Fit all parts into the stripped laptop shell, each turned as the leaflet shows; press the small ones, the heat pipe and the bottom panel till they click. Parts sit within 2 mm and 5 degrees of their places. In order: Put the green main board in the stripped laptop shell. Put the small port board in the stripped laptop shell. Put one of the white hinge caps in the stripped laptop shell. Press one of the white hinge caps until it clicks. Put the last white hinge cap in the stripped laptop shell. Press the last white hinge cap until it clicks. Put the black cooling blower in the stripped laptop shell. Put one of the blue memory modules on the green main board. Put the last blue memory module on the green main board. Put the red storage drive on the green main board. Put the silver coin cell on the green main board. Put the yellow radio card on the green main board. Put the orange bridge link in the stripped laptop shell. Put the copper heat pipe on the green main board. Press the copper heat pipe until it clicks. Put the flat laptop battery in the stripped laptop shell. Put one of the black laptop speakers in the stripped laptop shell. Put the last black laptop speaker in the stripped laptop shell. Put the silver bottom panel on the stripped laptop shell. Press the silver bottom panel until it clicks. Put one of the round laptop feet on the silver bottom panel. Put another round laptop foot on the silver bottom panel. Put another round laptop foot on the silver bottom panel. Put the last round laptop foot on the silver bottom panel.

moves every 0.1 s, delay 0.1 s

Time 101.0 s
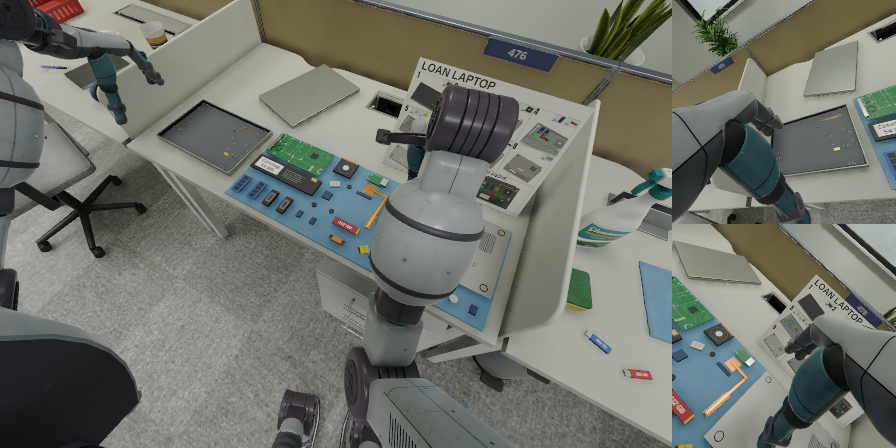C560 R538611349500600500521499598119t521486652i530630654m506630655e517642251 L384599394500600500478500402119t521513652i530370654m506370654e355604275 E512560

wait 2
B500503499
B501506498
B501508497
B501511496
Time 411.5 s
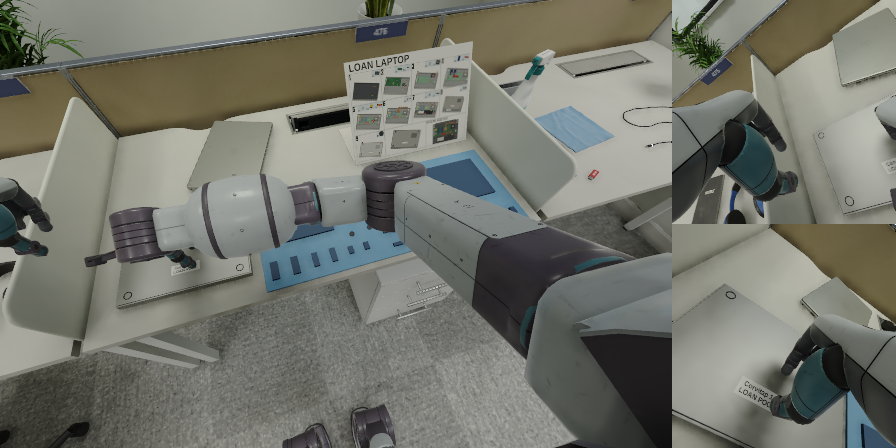C557 R404657329503599490472510596020t521530654i523587655m509554593e524601331 L361609314495600492539495408020t521470653i522414654m509446593e331539186 E483558

R500502500
R500503500
R500504500 L500500500
R500505499
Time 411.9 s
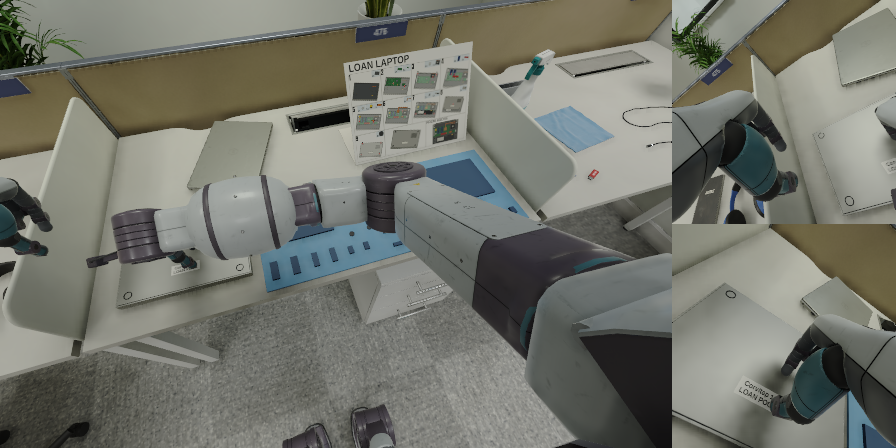C557 R403657330502600490472510596020t521530654i523586655m509554593e524601331 L361609314495600492539495408020t521470653i522414654m509446593e331539186 E483558

R500505499
R500500500500500500500
hold
R500501500499500499500
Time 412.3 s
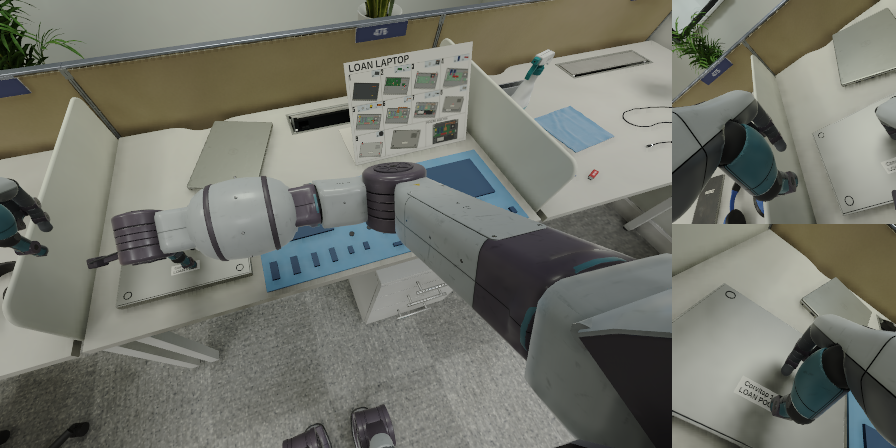C557 R404657329502600491472509596020t521530654i523586655m509554593e524601330 L361609314495600492539495408020t521470653i522414654m509446593e331538186 E483558

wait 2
R500501500
hold
R500503499
R500506499
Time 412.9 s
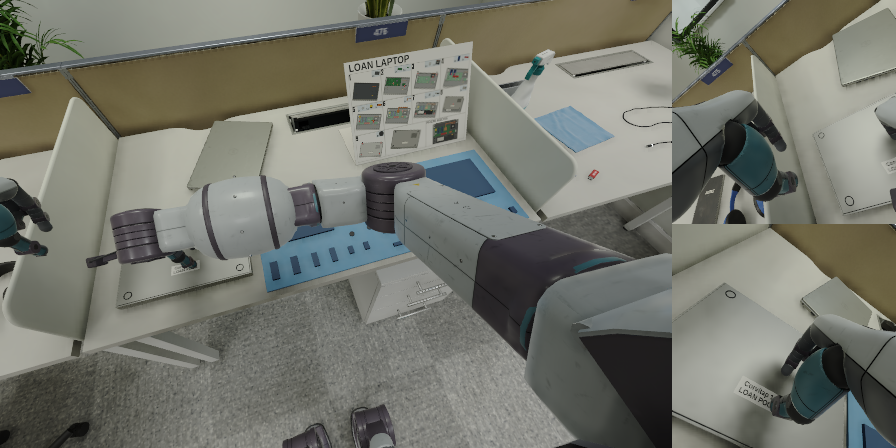C557 R403657330503600490472510596020t521530654i522586655m509554593e524601330 L361609314495600492539495408020t521470653i522414654m509446593e331538186 E483558

R500509499
R500510499
R501511499
R501512499i499502500
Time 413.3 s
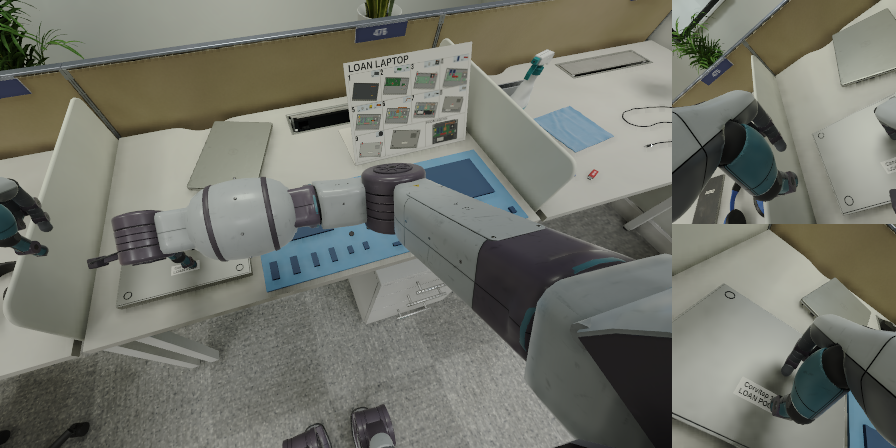C557 R403658330502600492473508596019t521530654i523585654m509554593e524601331 L361609314495600492539495408020t521470653i522414654m509446593e331539187 E483558

R500513498i499503501
hold
R501512498i499504501
R501513498i499505501
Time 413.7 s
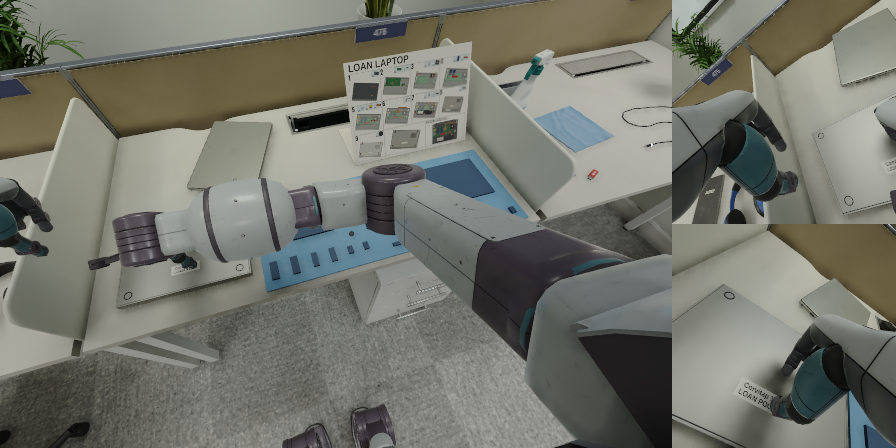C557 R403658330501600492473508596019t521530654i523584654m509554593e524602330 L361609314495600492539495408020t521470653i522414654m509446593e331539187 E483558

hold
Ri499506502
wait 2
R501500499i499507502
R504489499i499507501
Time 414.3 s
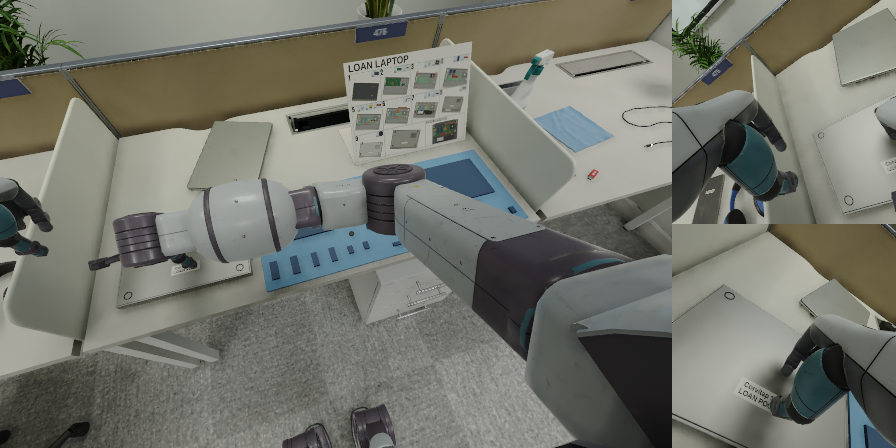C557 R403658330502600492472508596020t521530654i522587655m509554593e524602330 L361609314495600492539495408020t521470653i522414654m509446593e331539187 E483558

R515486503e513493507
R524488504i500498499e522494509
R520495503i500496499
hold
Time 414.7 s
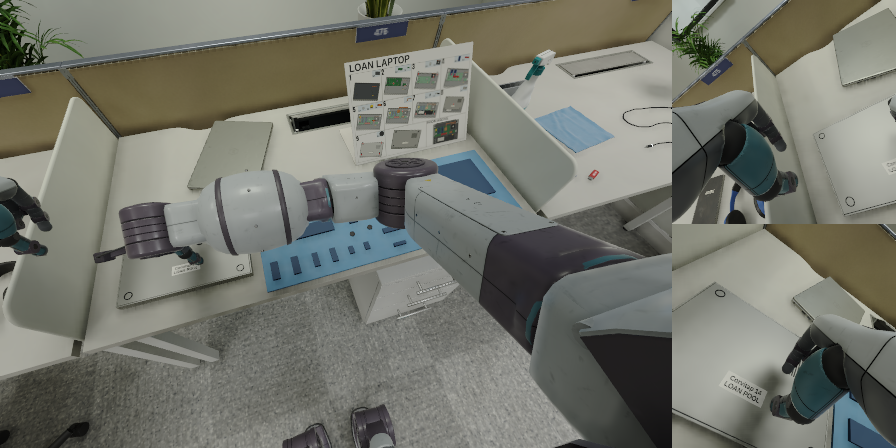C557 R411653330502600490472510596021t521530654i522589655m509554593e531600333 L361609314495600492539495408020t521470653i522414654m509446593e331538186 E483558

Ri500498500
hold
Ri500499500
hold
